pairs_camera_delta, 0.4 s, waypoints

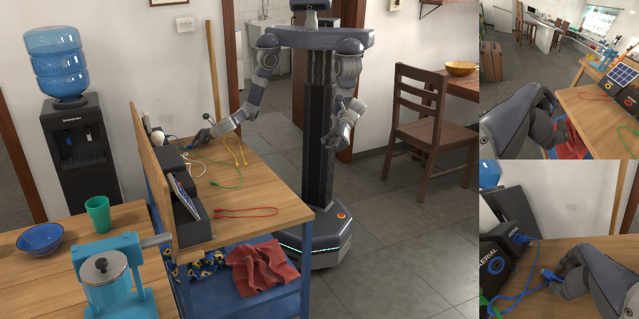R -234 -76 1906, -69 70 18, -22 -44 87, 15, tips 15 26 125, 15 68 126, 7 44 74, -10 40 66, -21 39 59. L 332 -49 1490, -78 60 17, -16 -45 88, 12, tips 17 -28 107, 18 -67 107, 6 -43 74, -10 -40 66, -22 -40 59. Base. Camera 815, -6 -88 -46

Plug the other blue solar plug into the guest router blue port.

R: position x=-10 y=-2 z=-7 rotation rx=+1.2 ry=+11.9 rz=-1.2 grip=-1 thumb thumb_x=+0 thumb_y=+0 thumb_z=+0 index index_x=+0 index_y=+0 index_z=+0 middle middle_x=+0 middle_y=+0 middle_z=+0 ring ring_x=+0 ring_y=+0 ring_z=+0 little little_x=+0 little_y=+0 little_z=-1 | L: position x=+0 y=+0 z=+0 grip=+1 thumb thumb_x=+0 thumb_y=+0 thumb_z=+0 index index_x=+0 index_y=+0 index_z=+0 middle middle_x=+0 middle_y=+0 middle_z=+0 little little_x=+0 little_y=+0 little_z=-1 | base forward=+0 left=+0 turn_left=+0.0
